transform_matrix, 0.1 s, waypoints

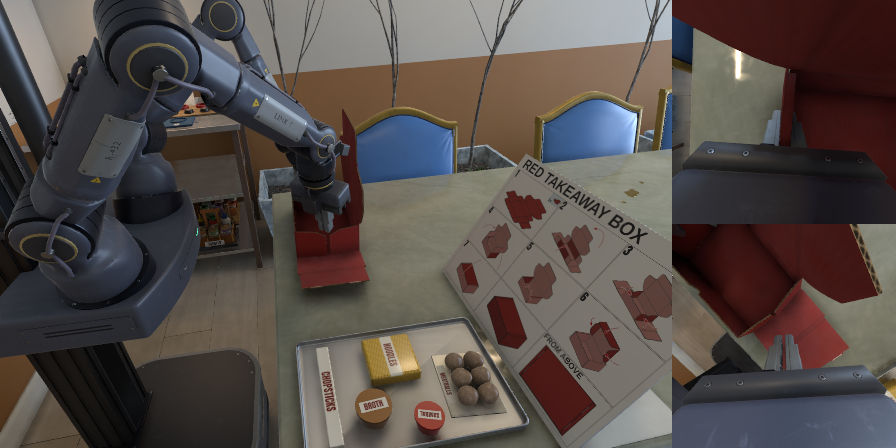R 478 -48 124, 9 26 -96, 79 -60 -9, 4. L 514 240 22, 40 -1 -92, -1 -100 0, 9. Base. Camera 421 -770 571, 9 85 -52, 99 -14 -5
right matrix: 0.602 0.794 0.085 0.478 0.756 -0.601 0.260 -0.048 0.258 -0.092 -0.962 0.124; gripper: 0.004
left matrix: 0.915 -0.011 0.402 0.514 -0.009 -1.000 -0.006 0.240 0.402 0.002 -0.916 0.022; gripper: 0.009
base: 0.000 0.000 0.000

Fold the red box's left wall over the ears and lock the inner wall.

right matrix: 0.773 0.613 0.164 0.482 0.540 -0.771 0.338 -0.078 0.334 -0.173 -0.927 0.125; gripper: 0.000
left matrix: 0.907 -0.005 0.421 0.516 0.001 -1.000 -0.014 0.239 0.421 0.013 -0.907 0.020; gripper: 0.008
